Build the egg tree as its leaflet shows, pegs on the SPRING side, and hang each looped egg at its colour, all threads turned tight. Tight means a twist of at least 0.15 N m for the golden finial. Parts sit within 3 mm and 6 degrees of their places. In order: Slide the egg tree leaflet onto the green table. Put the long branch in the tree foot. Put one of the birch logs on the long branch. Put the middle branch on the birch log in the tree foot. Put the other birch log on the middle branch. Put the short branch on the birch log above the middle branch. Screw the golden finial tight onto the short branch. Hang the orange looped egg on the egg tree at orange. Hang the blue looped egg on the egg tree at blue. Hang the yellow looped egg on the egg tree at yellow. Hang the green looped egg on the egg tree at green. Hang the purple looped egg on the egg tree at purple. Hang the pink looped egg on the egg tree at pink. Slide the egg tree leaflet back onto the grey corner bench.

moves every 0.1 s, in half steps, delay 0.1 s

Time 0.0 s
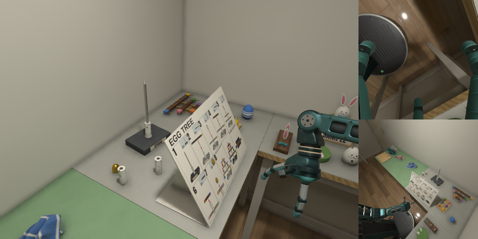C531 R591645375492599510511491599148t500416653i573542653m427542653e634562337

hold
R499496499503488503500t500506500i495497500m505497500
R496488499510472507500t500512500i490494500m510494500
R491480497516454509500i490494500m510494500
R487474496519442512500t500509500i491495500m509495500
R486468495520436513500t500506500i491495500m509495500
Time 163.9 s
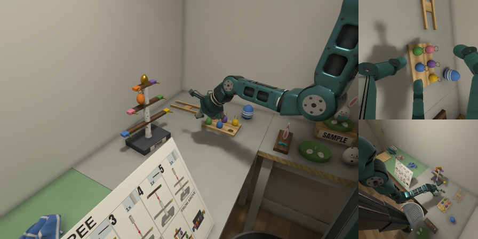C531 R535621461506570571589464528073t500469652i562536653m473516652e589562375

R568550544496532502500
R546542535499522501500
R526532527500512500500
R512518514
hold
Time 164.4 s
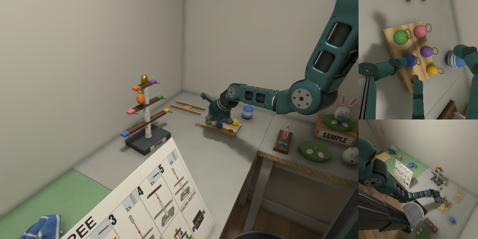C531 R548632471520572567593465510073t500469652i562536653m473516652e585561381

hold
hold
hold
R502516510
R505530521
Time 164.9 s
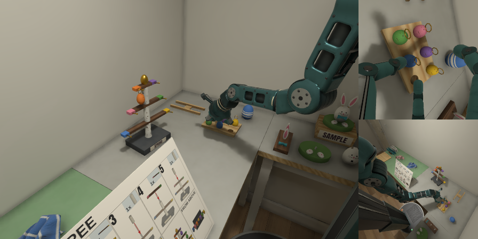C531 R549634471520572567593465510073t500469652i562536653m473516652e585561382

R505536527
R505536527
R506532522
R506524517
R505514510
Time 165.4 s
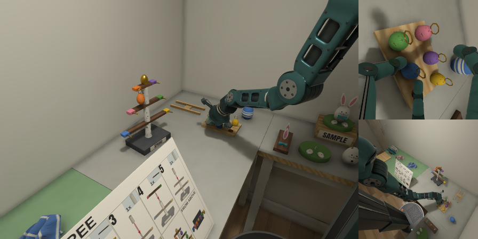C531 R550642477520572567593465510073t500469652i562536653m473516652e581559390

hold
hold
hold
Rt500508500m507496500
hold
hold
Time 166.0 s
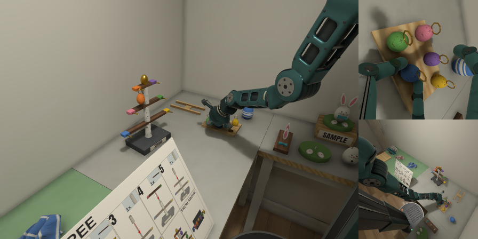C531 R550643478520572567593465510069t500472652i562536653m476514653e580559393

Rt500503500
Rt500505499m504498499
Rt500506499m506497499
Rt500507498m507496498
Rt500507498m509495497
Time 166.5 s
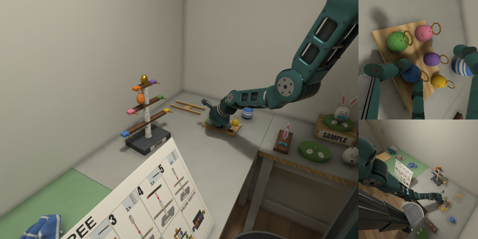C531 R550643478520572567593465510064t500476653i562536653m478513653e580559393

Rm510494496
Rt500507497m511493495
hold
hold
R499488501
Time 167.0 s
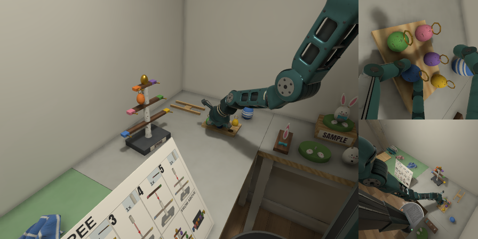C531 R550643478520572567593465510064t500476653i562536653m479512653e580559393

R499478501
R500474500
R501478499
R500486500
hold
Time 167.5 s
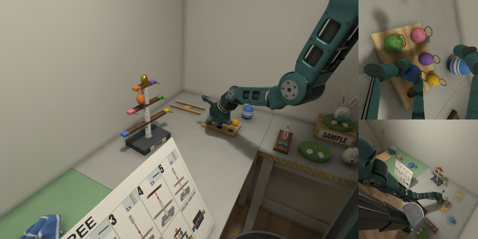C531 R550638478520572567593465510064t500476653i562536653m479512653e582559390

R500500500
hold
R497498497500498500500
R484494488500490500500
R467490474500480497500
R446484458498466496500
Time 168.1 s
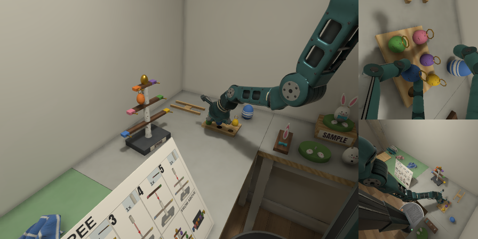C531 R547637475515572568592465517064t500476653i562536653m479512653e583560387

R429478447498456496500
R419476440500450494500
R413476441500446494500
R413478441498446496500
R412480442500448497500
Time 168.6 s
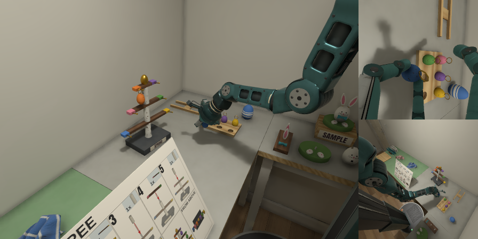C531 R525631460487572568573460555064t500476653i562536653m479512653e583561381

R412480442499452499500
R410480441500456500500
R413480443501464501500
R422482446500472503500
R439484460499480501500
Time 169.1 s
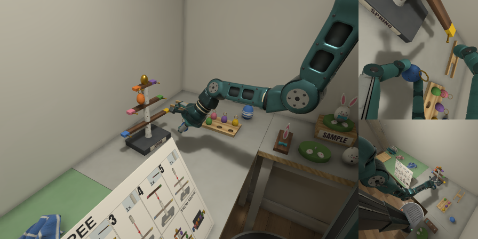C531 R503626446466572561550459576064t500476653i562536653m479512653e580560382

R460490473500488503500
R480496487
R496498496499498501500
hold
hold
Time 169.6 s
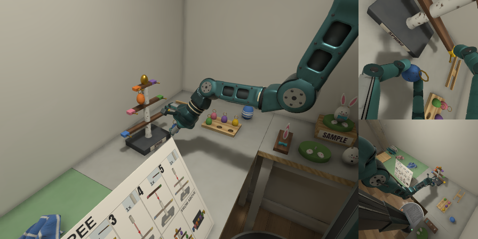C531 R495624440460571557544460580064t500476653i562536653m479512653e577560382

hold
hold
R500506500
R500518500e500518500
R500534500e500536500
R500546500e500544500
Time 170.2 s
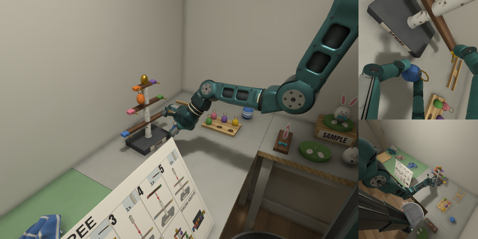C531 R495627440460571557544460580064t500476653i562536653m479512653e577561383

R500550500e499542501
R500548500e499542501
R500538500e501542499
R500520500e503534497
hold
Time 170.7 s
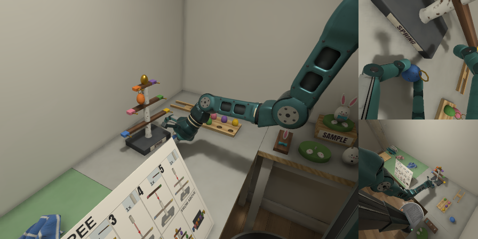C531 R495639440460571557544460580064t500476653i562536653m479512653e577573383

hold
hold
hold
R497500500
R488494492499492499500
R474488481499484499500
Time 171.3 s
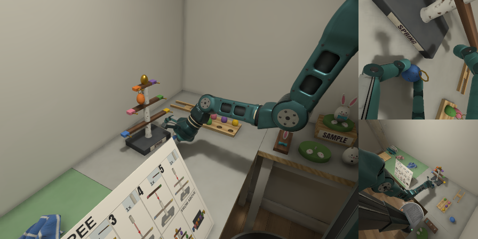C531 R495639440460571557544460580064t500476653i562536653m479512653e577575382

R454482470501476499500
R439480462501470499500
R429482456501470501500
R423482450503470506500
R425482446503472506500
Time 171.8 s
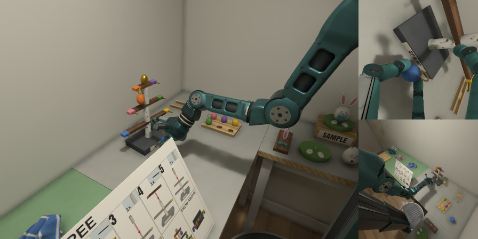C531 R482634432449571548526459588064t500476653i562536653m479512653e571573385

R427478446502472504500
R430478451499474504500
R437482462497476503500
R450492483499484501500
R465498500499492501500
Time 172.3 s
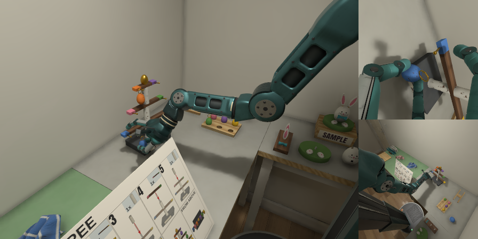C531 R461629418435569533504459591064t500476653i562536653m479512653e557568388

R482502505
hold
hold
hold
R492502509
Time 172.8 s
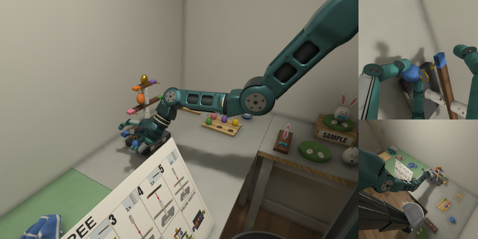C531 R458629418434568532502460591064t500476653i562536653m479512653e554566389

R481506518
R475506521
R477506519
R479506516
R486506512
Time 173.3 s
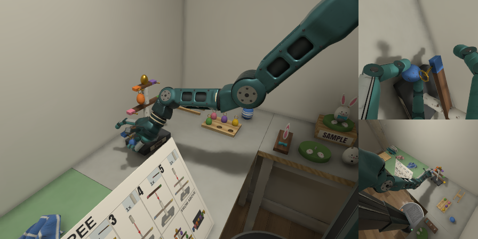C531 R453631422434568532502460592064t500476653i562536653m479512653e546560394

R488508510
R489508509
hold
R499502501
hold
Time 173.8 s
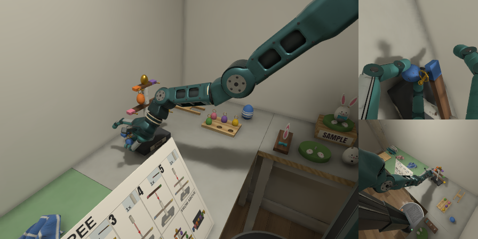C531 R450632424434568532502460591064t500476653i562536653m479512653e542557396

hold
Rt500491500m494504500
Rt500487499m491505499
Rt500488498
Rt500492499
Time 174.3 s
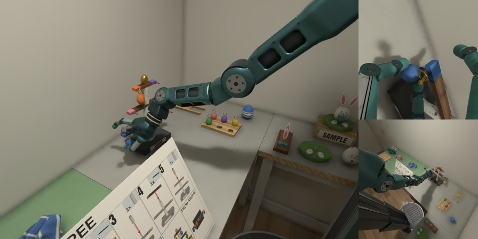C531 R450632424434568532502460592073t500467652i562536653m474515652e542556396

R500500500t500501500m499500500
Rt500505501m502499500
hold
hold
hold
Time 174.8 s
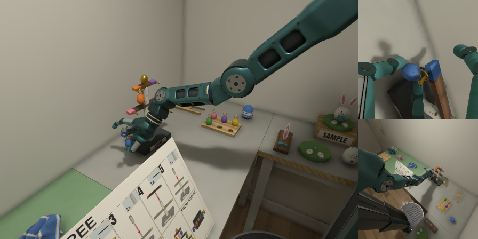C531 R450632424434568532502460592075t500467652i562536653m472516652e541556396

hold
R515496492
R533492485
R547488479
R556488481503502500500
R572496496506514500500
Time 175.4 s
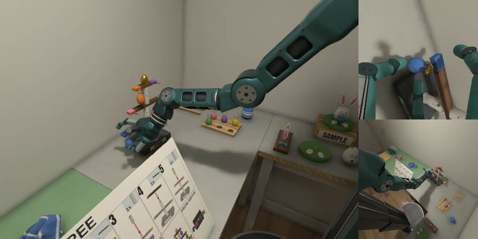C531 R457630421434569532502460592074t500468652i562536653m473516652e554566390

R584502516507526498500
R593504532507534498500
R595504542508538500500
R596502546508540500500
R595500548508542500500
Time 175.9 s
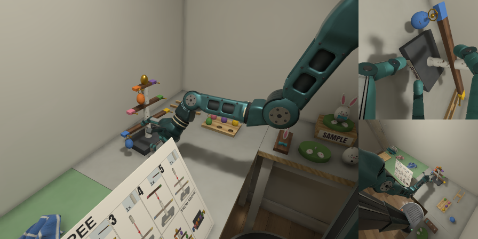C531 R479631427445567550522455586074t500468652i562536653m473516652e572574382

R595500548508544500500
R594500549508544500500
R594498549507544498500
R595500551506544500500
R594500552506544500500
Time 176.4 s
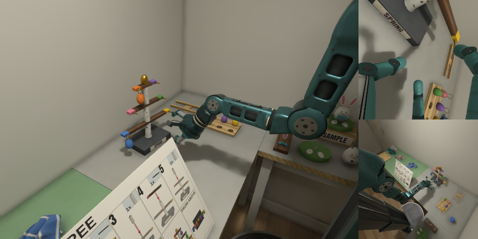C531 R508630442472563573556449565074t500468652i562536653m473516652e588576374

R594500552504544501500
R594500552503546503500
R594500552503548503500
R592496551503548506500
R592496551503548508500
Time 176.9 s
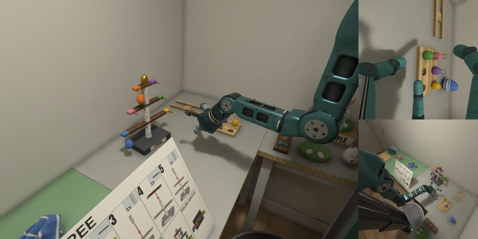C531 R532630455500561579577449539074t500468652i562536653m473516652e592576371

R595496551502548510500
R596498549502548510500
R591502549503544511500
R581510545503538511500
R559516539503524508500
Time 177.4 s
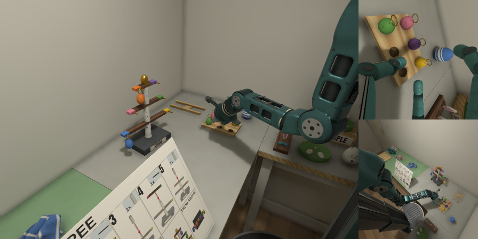C531 R557630469528561574590457501074t500468652i562536653m473516652e592576371

R533518529503512503500
R516514515
R504504504500502500500
hold
hold
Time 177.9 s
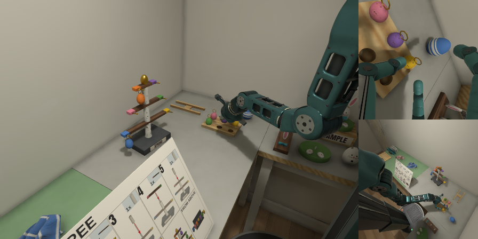C531 R567633475535562571591461489074t500468652i562536653m473516652e590576374

hold
hold
R505516513
R509530522
R514534526
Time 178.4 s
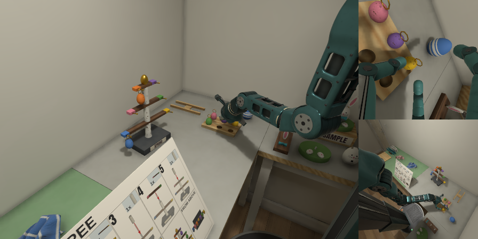C531 R568636477535561571591461489074t500468652i562536653m473516652e589576376

R514532526
R512530525
R511524521
R506514511
hold
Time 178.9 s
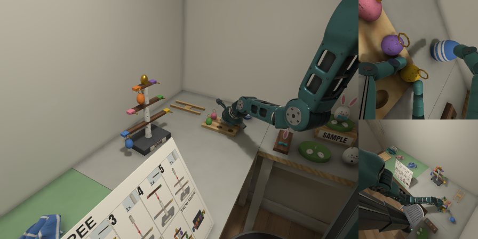C531 R570643483535561571591461489074t500468652i562536653m473516652e587576382

hold
hold
hold
Rt500508500m507496500
hold
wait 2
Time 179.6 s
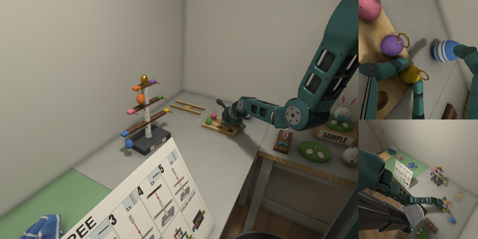C531 R570643483535561571591461489066t500475652i562536653m477513652e587576383

Rt500504500m505497500
Rt500505500m507496500
Rt500506500m509495499
Rt500507498m510494497
Rm511493495
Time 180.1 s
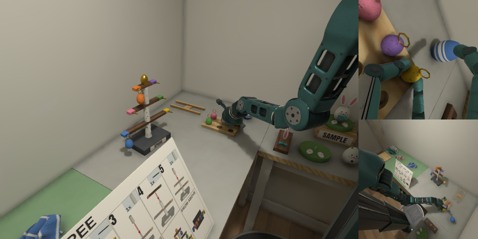C531 R570643483535561571591461489064t500476654i562536653m478513654e587576383

Rt500508496m510494495
hold
hold
R500488500
R500476500
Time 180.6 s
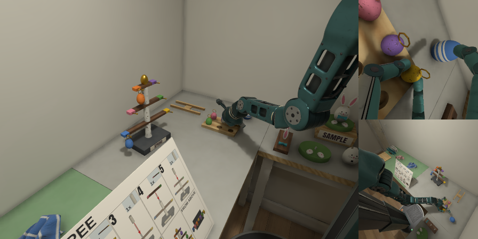C531 R570643483535561571591461489064t500476653i562536653m478512654e587576383

R500474500
R500478500
R500486500
hold
hold
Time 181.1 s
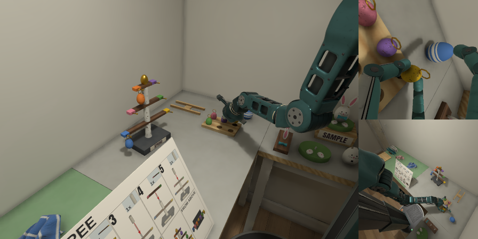C531 R570638483535562571591461489064t500476653i562536653m478512654e588576381

hold
R484496491496490499500
R464490483490476499500
R440486474489458498500
R421484470490446499500
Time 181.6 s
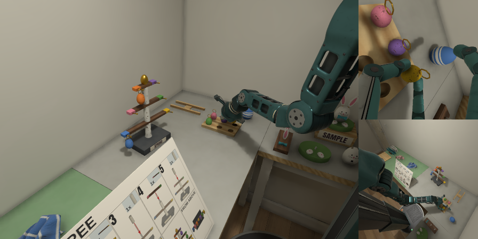C531 R565636481527564572592460502064t500476653i562536653m478512654e588576380

R407484473493438499500
R400484481497434500500
R398488486503432500500
R398492486506434500500
R398494484504436501500
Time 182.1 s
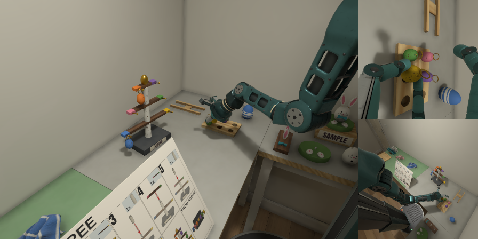C531 R539633474484566574574459553064t500476653i562536653m478512654e587576381

R399494482504438504500
R399490479504440507500
R402488476504442507500
R404488476503448508500
R414490480500456508500
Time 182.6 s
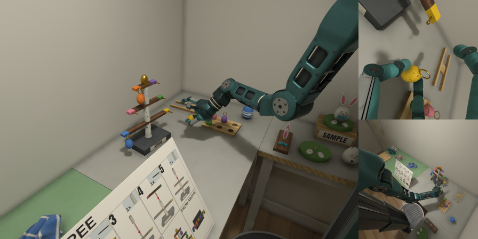C531 R510630468445561557537458582064t500476653i562536653m478512654e580573392

R432494491499470507500
R455498501500482506500
R477500504
R494500503500498500500
hold
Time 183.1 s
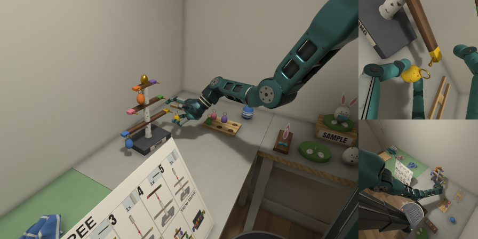C531 R496629466432558544522459588064t500476653i562536653m478512654e573569402

hold
hold
hold
R489504509
R478506518
R474506522
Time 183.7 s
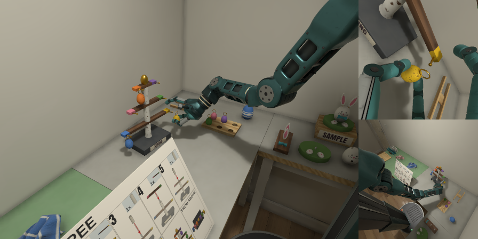C531 R496630467432558544522459588064t500476653i562536653m478512654e572568404

R477504519
R479506516
R482506513
R485508510
R489508509
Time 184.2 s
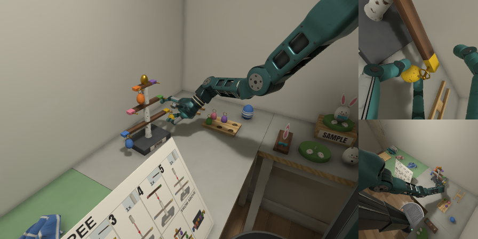C531 R490631472432558544522459588064t500476653i562536653m478512654e565562412

R495506506
hold
R500500500
hold
hold
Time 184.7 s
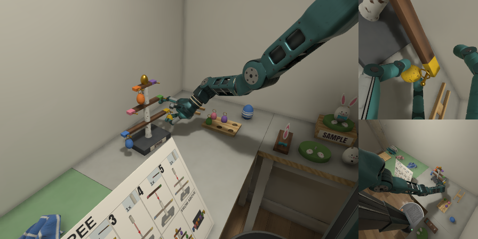C531 R488633473432558544522459588064t500476653i562536653m478512654e563559415

Rt500491500m496502500
Rt500487499m493504500
Rm490506500
Rt500492499m494504500
Rt500501500m499501499
